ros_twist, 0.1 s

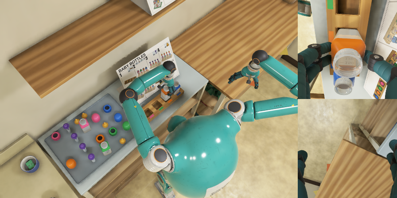R 151 -429 281, 0 0 -100, 75 66 0, 126, tips 0 -75 146, 12 74 147, -12 74 147. L 409 -92 129, -2 -1 -100, 98 20 -2, 45, tips 0 32 145, 12 -30 147, -12 -30 147. Base. Camera -221 445 1453, 41 -27 -87, -52 -85 2

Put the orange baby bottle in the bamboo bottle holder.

right_twist: {linear: {x: 0.000, y: 0.000, z: 0.000}, angular: {x: 0.00, y: 0.00, z: 0.00}}
right_gripper: {position: 0.126}
right_thumb: {thumb_x: 0.000, thumb_y: 0.000, thumb_z: 0.000}
right_index: {index_x: 0.000, index_y: 0.000, index_z: 0.000}
right_middle: {middle_x: 0.000, middle_y: 0.000, middle_z: 0.000}
left_twist: {linear: {x: -0.001, y: 0.001, z: -0.083}, angular: {x: 0.00, y: 0.00, z: 0.00}}
left_gripper: {position: 0.030}
left_thumb: {thumb_x: 0.000, thumb_y: 0.000, thumb_z: 0.000}
left_index: {index_x: 0.000, index_y: 0.000, index_z: 0.000}
left_middle: {middle_x: 0.000, middle_y: 0.000, middle_z: 0.000}
cmd_vel: {linear: {x: 0.000, y: 0.000}, angular: {z: 0.00}}
